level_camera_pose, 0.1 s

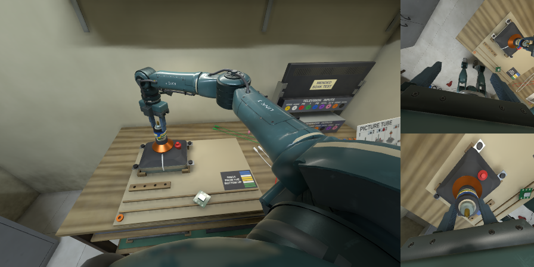R -185 348 485, 0 100 1, 89 0 -46, 47. L -416 16 199, 0 100 0, 82 0 57, 110. Base. Head -34 39. Camera 581, 0 62 78, 100 0 0
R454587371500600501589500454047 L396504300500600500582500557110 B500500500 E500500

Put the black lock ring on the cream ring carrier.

R454587371500600501558500418038
